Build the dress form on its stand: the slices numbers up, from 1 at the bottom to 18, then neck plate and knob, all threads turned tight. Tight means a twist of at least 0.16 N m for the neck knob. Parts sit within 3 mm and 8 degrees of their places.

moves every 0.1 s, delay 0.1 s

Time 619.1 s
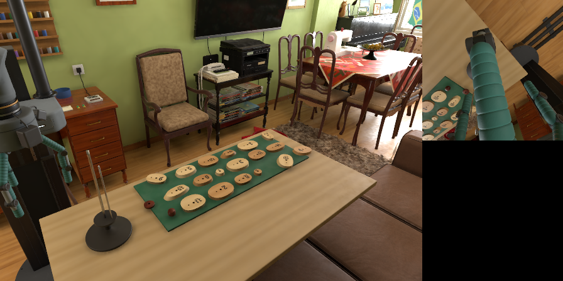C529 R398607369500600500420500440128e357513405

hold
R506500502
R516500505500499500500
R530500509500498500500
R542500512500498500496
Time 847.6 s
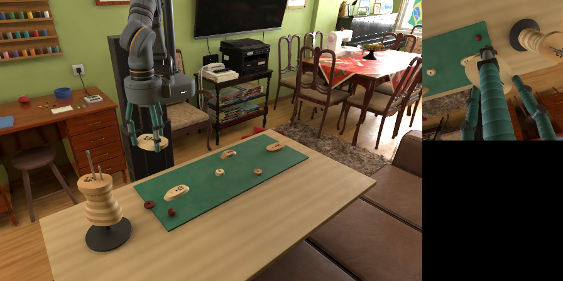C529 R447604425499600500461500408082e446512482

R445477473500486500500
R445479472500486500500
R447482472499486500500
R454491475499488500500
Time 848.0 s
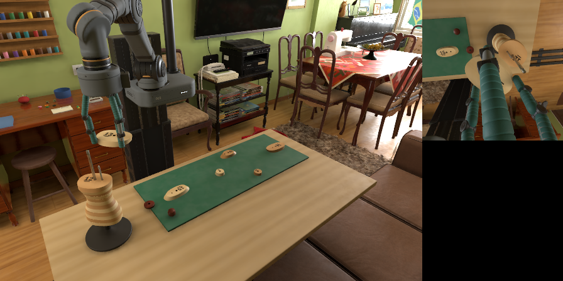C529 R424595413500600500482500402082e430518471

R464500479499490500500
R478508486499494501500
R490512492500497501500
R498508497
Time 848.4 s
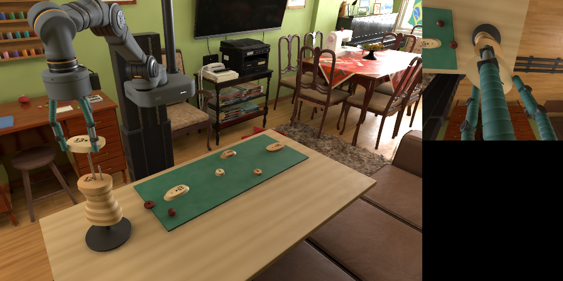C529 R413597406500600500492500400082e422525464

hold
hold
hold
R500504501499500499500
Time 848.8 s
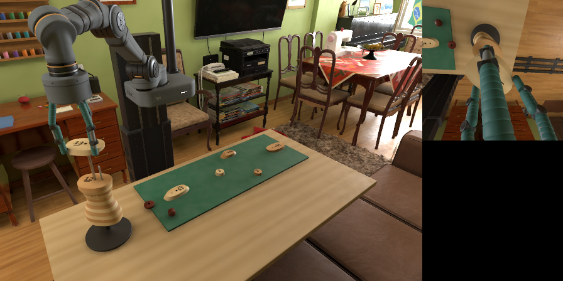C529 R413598406499600500492500400082e423525464

R500507501
R500507501
R500506500
R500504499
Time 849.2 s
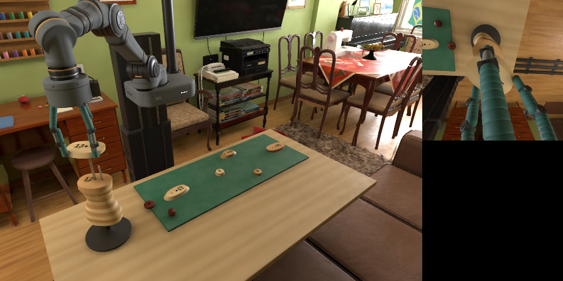C529 R413601406500600499492499400082e422524465

R500502500
hold
hold
R500507500
R500515500
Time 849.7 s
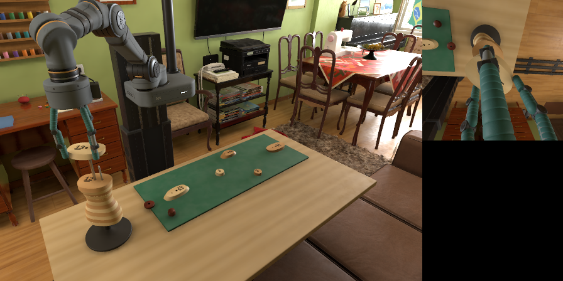C529 R413601406500600499492499400082e423525465

R500521500
R500525500
R500526500
R500525500e504506496
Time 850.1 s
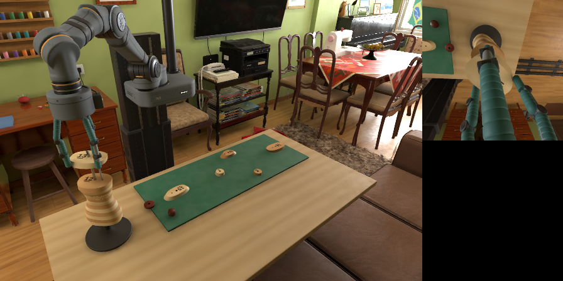C529 R413611406500600499492499400082e423526463

R500525500
R500525500
R500519500
R499513500500500500511
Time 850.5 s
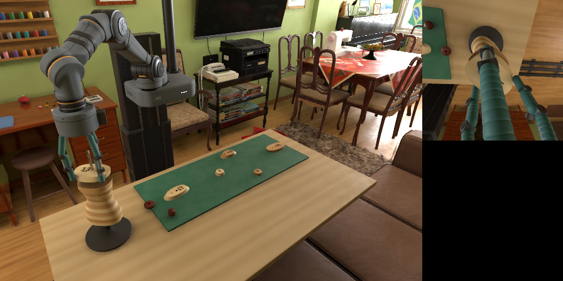C529 R413622406500600499492499400082e424530461

R500507501
hold
R500500500
hold
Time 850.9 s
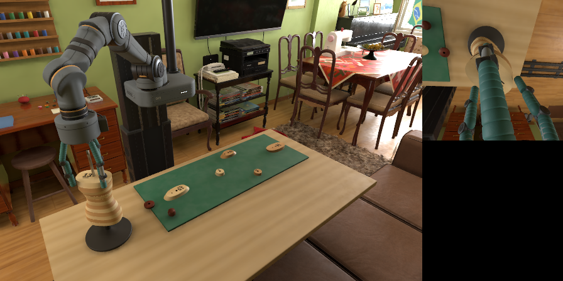C529 R413625406500600499492499400093e424530461

hold
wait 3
R500491502
R501482508
R505480526
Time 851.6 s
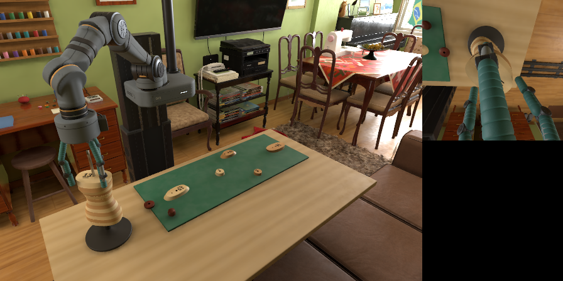C529 R413622407500600499492499400093e424527463

R511483543500499500500
R526488547500494500500
R541494544501489500500
R551500539501487500500
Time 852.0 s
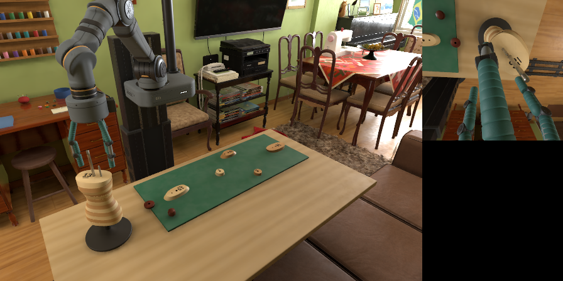C529 R420616424501600497498497400093e432514479

R556504534501486500500
R558508530501485500500
R558511527501485500500
R559514524501486500500
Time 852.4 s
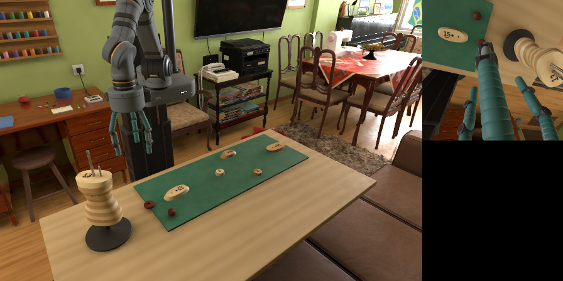C529 R444618440501600497520497402093e447509490

R559516522501487500500
R559516522501486500500
R558516523500486500497
R558516523500487500500
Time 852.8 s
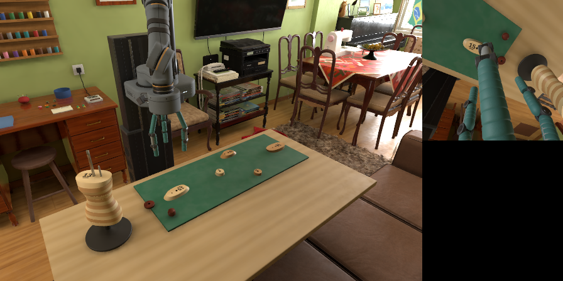C529 R469625451500600498540498408093e461509493

R559515522500487499500e539507507
R559515522500486499500
R559515522499486499500
R557516524499486500500
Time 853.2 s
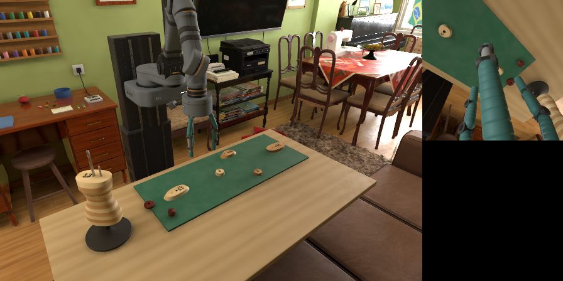C529 R494632462501600498558498419090e479513497

R556516526500486500500
R556516528500485499500
R553516532499485499500
R550516536499485499500
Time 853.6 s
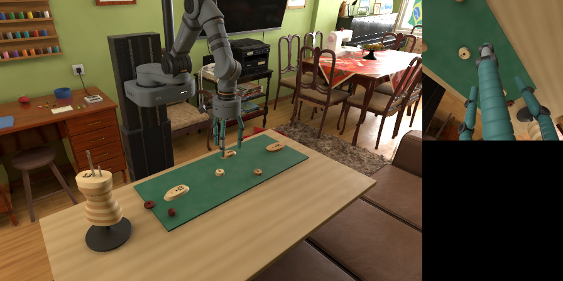C529 R519639475501600498575498433090e496518503

R548516539500485499500
R546517541500485499500
R543517544499485499497
R541517547499485500500
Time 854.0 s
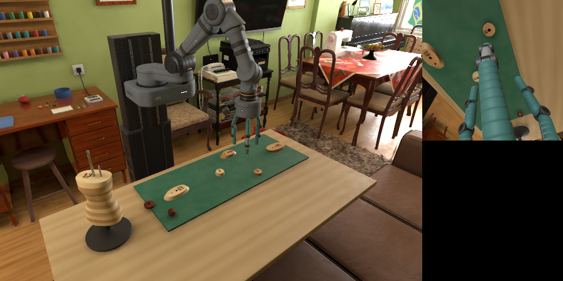C529 R538647493501600497588498452090e512524514

R539517548500485500500
R539517549500485499500
R539517548500485499500
R538517548500485499500
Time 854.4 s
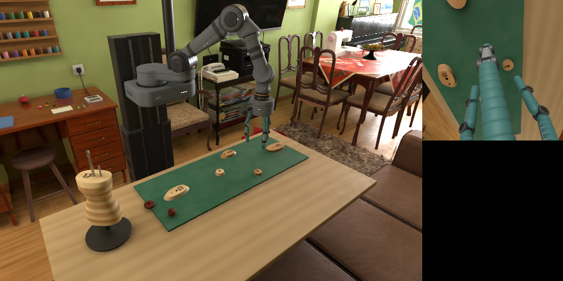C529 R555655515501600497596498473087e525532529

R538517549499485500500
R538517548499485500500
R537517546500486499500
R530519537500488499500
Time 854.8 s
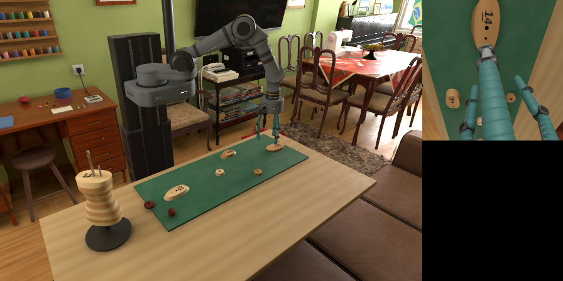C529 R570662537501600496600499496087e534543545

R521522526500491499500
R512522514
R506519505
R502510500500499499500
